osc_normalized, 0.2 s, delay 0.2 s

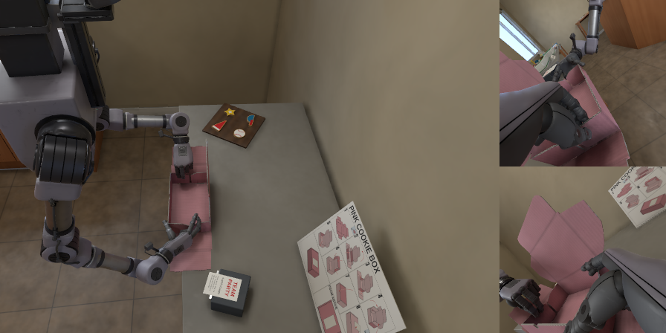R 283 -84 74, 12 98 -14, 99 -10 14, 96, tips 15 -14 122, 26 105 125, 5 107 125, -11 40 66, -27 38 60. L 308 143 66, 2 -11 -99, 10 99 -10, 1, tips 14 -38 125, 21 -54 125, 5 -55 126, -12 -42 56, -28 -39 51. Base. Camera 266 -819 1252, 22 61 -76, 97 -24 8

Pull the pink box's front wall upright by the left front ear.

[0.000, 0.000, 0.000, 0.000, 0.000, 0.000, -0.82, -0.001, 0.006, 0.005, 0.000, 0.000, 0.000, 0.000, -0.008, 0.001, 0.000, 0.000, 0.000, 0.000, 0.000, 0.000, 0.026, 0.083, 0.133, -0.049, 0.006, -0.001, 0.70, 0.005, 0.045, -0.006, 0.007, -0.048, 0.000, 0.000, -0.049, -0.006, 0.000, 0.003, 0.025, -0.002, 0.004, 0.014, 0.000, 0.000, 0.000]
